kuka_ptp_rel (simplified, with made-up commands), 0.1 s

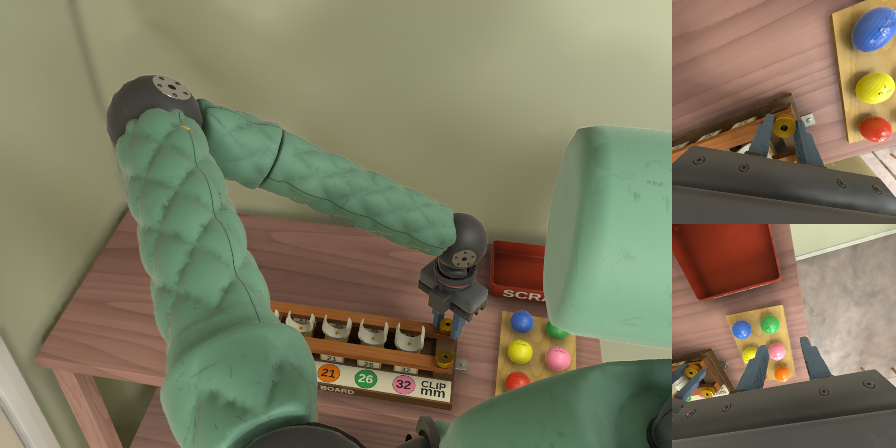R joints 46 54 -55 124 -112 100 75, 617 -252 142, 0 1 -100, -26 -97 -1, 44. L joints 97 22 -124 112 83 -58 -139, 625 -14 62, 0 0 -100, -76 -65 0, 29. Torso joints 811. Base. Camera -148 223 1022, 74 -4 -67, -6 -100 -1

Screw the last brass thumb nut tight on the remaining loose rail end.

L: PTP_REL {A1 0.06, A2 -0.16, A3 -0.07, A4 -0.21, A5 0.54, A6 -0.15, A7 -2.54}
L: GRIP(19.3)
